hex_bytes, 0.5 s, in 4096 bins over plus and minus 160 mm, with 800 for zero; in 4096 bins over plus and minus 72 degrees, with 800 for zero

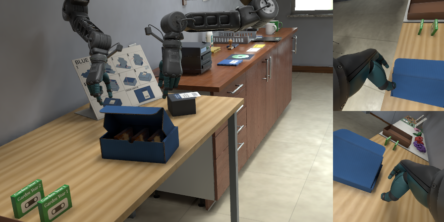R -266 462 1612, 21 98 4, -41 12 -90, 34, tips 15 13 124, 15 81 125, 6 44 74, -10 40 66. L -41 393 1435, -29 91 30, -18 -36 91, 33, tips 15 -13 124, 15 -80 126, 6 -43 74, -10 -40 66. Base. Camera 644, -2 31 95, 100 7 0

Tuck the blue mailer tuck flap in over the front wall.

7FC7E07EF7EB7F07DBA6C80080080080080080080080080080080080081080B7E78137FB822A67800800800800800800800800800800800800800800800
